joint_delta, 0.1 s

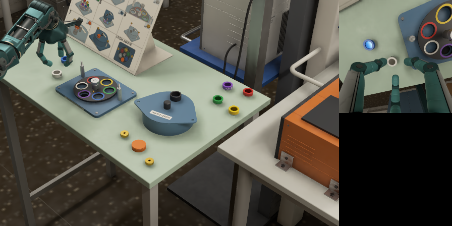R joints -30 13 91 14 -60 158, 469 250 957, 9 5 -99, -65 -76 -10, 46, tips 0 -31 152, 27 16 153, -27 16 153. Torso joints 843. Base. Camera -206 -1254 1979, 48 63 -61, 80 -60 1

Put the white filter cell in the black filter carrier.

R485540429511481490499t500500500i500500500m500500500 B500500500
